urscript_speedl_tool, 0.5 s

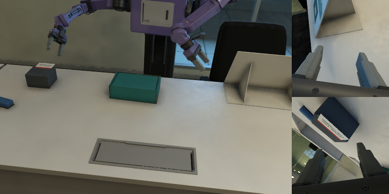R -487 614 1381, -5 53 -85, 63 67 39, 61. L 319 589 1221, 69 71 -15, -42 22 -88, 64. Base. Camera 1483, 2 55 84, 100 -4 0

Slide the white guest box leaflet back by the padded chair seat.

speedl(in_tool([0.057, -0.042, -0.003, 0.24, -0.10, -0.65]), a=5) # right
rq_move(90) # right
speedl(in_tool([0.101, -0.057, 0.091, 0.15, 0.40, 0.19]), a=5) # left
rq_move(90) # left
set_base([0.000, 0.000, 0.000])
